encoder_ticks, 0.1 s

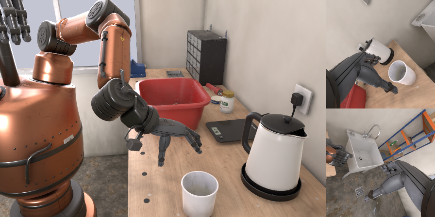R joints -47 8 -28 102 -44 51 50, 477 -144 506, 0 0 -100, 97 -24 0, 81, tips 13 -10 103, 18 89 104, 3 90 105, -11 90 102. L joints -5 71 23 68 -99 78 119, 643 89 202, 12 18 -98, -58 -78 -21, 81, tips 13 10 103, 18 -88 105, 4 -89 105, -10 -90 102. Torso joints 299. Camera 915 -321 563, -56 71 -43, 79 62 -1
1513,2134,1734,3205,1551,2632,2617,81,13,-10,103,18,89,104,3,90,105,-11,90,102,1988,2859,2315,2817,917,2940,3399,81,13,10,103,18,-88,105,4,-89,105,-10,-90,102,299

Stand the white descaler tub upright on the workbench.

done
